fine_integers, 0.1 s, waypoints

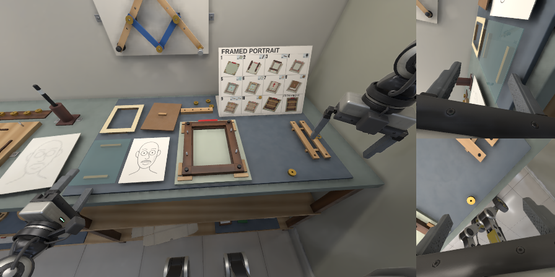R 349 -361 174, 0 0 -100, -57 -82 0, 110. L 335 351 63, 97 0 -23, -23 0 -97, 74. Base. Head -3 48. Camera 119 -5 471, 67 -4 -74, -6 -100 0
34905,-36142,17441,-29927,9454,-36,11000,33488,35079,6277,-13812,13759,-10933,7421,0,0,0,-604,8372

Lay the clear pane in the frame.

34980,-36137,17485,-30037,9267,-71,11000,35023,34982,5773,-13805,13917,-10804,7421,0,-2,0,-569,8367
